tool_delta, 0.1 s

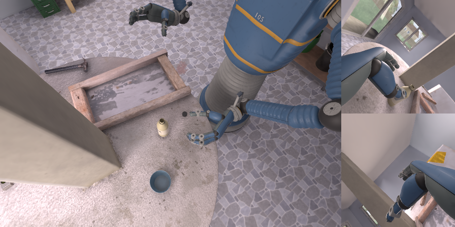R -123 661 834, -29 -17 -94, -88 -34 33, 154, tips 26 -17 196, 37 167 199, 7 168 200, -22 168 194. L 107 885 340, -97 17 15, 15 2 99, 100, tips 26 -12 198, 37 -138 200, 7 -137 200, -22 -139 194. Camera 1100, -1 91 42, 100 1 0

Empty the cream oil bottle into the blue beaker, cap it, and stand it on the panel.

R500500500500500500500t500500500 L460503544498494498501t500500500i500499500m500500500r500500500
